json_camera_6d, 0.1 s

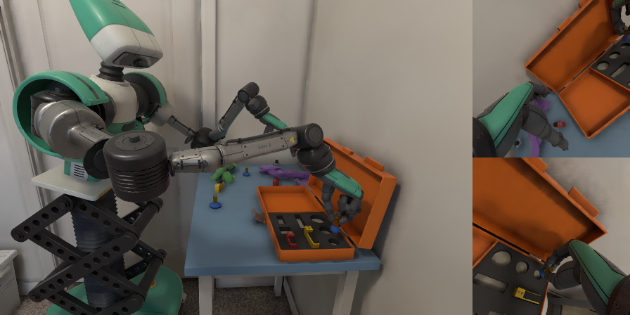R 240 141 622, -3 95 31, 100 4 -1, 3, tips 15 37 124, 24 53 125, 6 57 125, -10 43 56, -22 42 51. L 138 -19 896, -3 95 31, -100 -5 6, 96, tips 15 12 123, 21 -106 124, 4 -106 125, -13 -107 122, -28 -104 102. Base. Camera 1175, 3 -95 -31
{"right": {"position": [0.240, 0.141, 0.622], "rotation": [0.021, -0.309, 0.951, 0.999, 0.039, -0.010], "gripper": 0.003, "thumb": [0.015, 0.037, 0.124], "index": [0.024, 0.053, 0.125], "middle": [0.006, 0.057, 0.125], "ring": [-0.010, 0.043, 0.056], "little": [-0.022, 0.042, 0.051]}, "left": {"position": [0.138, -0.019, 0.896], "rotation": [-0.074, 0.307, -0.949, -0.997, -0.050, 0.062], "gripper": 0.096, "thumb": [0.015, 0.012, 0.123], "index": [0.021, -0.106, 0.124], "middle": [0.004, -0.106, 0.125], "ring": [-0.013, -0.107, 0.122], "little": [-0.028, -0.104, 0.102]}, "base": [0.000, 0.000, 0.000]}

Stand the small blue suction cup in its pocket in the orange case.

{"right": {"position": [0.242, 0.154, 0.625], "rotation": [0.023, -0.306, 0.952, 0.999, 0.034, -0.013], "gripper": 0.000, "thumb": [0.015, 0.045, 0.122], "index": [0.023, 0.049, 0.124], "middle": [0.005, 0.052, 0.122], "ring": [-0.010, 0.043, 0.056], "little": [-0.021, 0.042, 0.051]}, "left": {"position": [0.138, -0.019, 0.896], "rotation": [-0.075, 0.306, -0.949, -0.997, -0.050, 0.062], "gripper": 0.096, "thumb": [0.015, 0.012, 0.123], "index": [0.021, -0.106, 0.124], "middle": [0.004, -0.106, 0.125], "ring": [-0.013, -0.107, 0.122], "little": [-0.028, -0.104, 0.102]}, "base": [0.000, 0.000, 0.000]}
